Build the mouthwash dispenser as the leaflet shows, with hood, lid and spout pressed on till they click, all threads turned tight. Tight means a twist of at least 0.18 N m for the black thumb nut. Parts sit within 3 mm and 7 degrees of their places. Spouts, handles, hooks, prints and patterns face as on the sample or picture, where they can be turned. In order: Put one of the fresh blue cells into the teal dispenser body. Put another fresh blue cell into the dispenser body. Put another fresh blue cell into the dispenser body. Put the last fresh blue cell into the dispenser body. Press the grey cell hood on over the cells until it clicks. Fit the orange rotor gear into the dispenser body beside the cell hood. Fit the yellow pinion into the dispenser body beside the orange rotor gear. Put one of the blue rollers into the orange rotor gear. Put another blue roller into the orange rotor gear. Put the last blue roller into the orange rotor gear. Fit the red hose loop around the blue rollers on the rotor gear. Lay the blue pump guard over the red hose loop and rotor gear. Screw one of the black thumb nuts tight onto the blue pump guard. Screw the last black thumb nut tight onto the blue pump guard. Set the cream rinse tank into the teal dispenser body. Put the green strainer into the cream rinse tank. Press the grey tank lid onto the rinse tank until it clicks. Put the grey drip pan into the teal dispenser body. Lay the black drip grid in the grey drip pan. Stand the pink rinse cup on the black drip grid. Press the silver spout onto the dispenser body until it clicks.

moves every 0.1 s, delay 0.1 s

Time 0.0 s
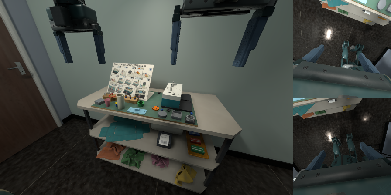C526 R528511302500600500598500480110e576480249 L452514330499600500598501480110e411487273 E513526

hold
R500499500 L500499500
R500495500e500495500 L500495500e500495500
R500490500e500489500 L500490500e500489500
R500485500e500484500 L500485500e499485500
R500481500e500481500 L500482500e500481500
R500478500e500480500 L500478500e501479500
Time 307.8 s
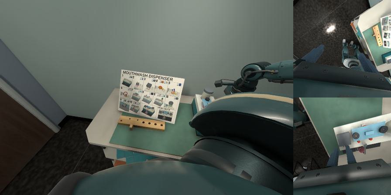C542 R595599330500600500521500598023e614510266 L391507260500600499581501559110e406480192 E465542

hold
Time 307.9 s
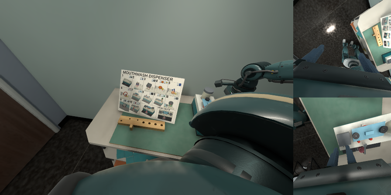C542 R595599330500600500521500598023e614510266 L391507260500600499581501559110e406480192 E465542

done
